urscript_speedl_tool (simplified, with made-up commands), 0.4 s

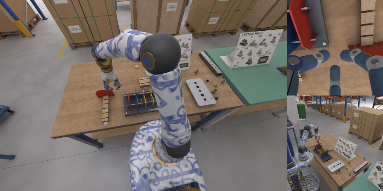R -186 532 416, 2 100 0, -88 2 47, 21, tips 0 -19 147, 16 9 146, -17 10 146. Base. Camera 714, 0 83 55, 100 0 0

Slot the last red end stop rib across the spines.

speedl(in_tool([0.028, 0.164, 0.020, -0.01, 0.02, 1.24]), a=5)
rq_move(216)
set_thumb([0.000, 0.000, 0.000])
set_index([0.000, 0.000, 0.000])
set_middle([0.000, 0.000, 0.000])
set_base([0.000, 0.000, 0.000])
